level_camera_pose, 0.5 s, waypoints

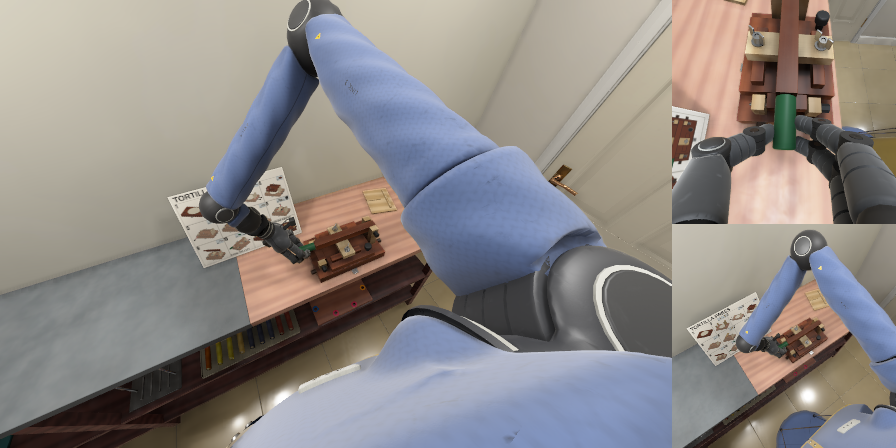R -132 705 484, 47 86 20, 40 -1 -91, 20, tips 0 -21 176, 15 21 178, -15 20 178. Base. Head -30 49. Camera 1701, 0 75 66, 100 0 0
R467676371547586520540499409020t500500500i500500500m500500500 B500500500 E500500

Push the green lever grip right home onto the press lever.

R470676372547586520540499409005t500528486i500476490m500478491
